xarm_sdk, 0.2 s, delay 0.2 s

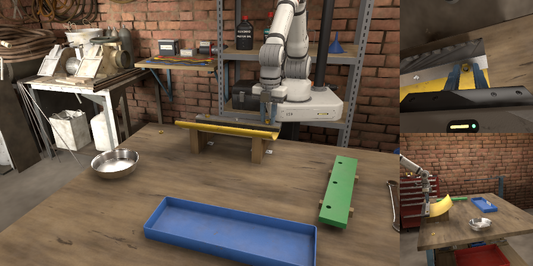R 549 -195 101, 0 0 -100, 45 89 0, 25. Base. Camera 1567 -335 529, -90 -9 -43, -8 100 -4
arm.set_servo_cartesian([549.4, -195.0, 101.4, -179.9, -0.2, 153.2])
arm.set_gripper_position(194)
base.move(0.0, 0.0, 0.0)

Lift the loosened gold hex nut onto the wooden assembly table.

arm.set_servo_cartesian([549.1, -195.3, 101.9, -179.8, -0.2, 101.7])
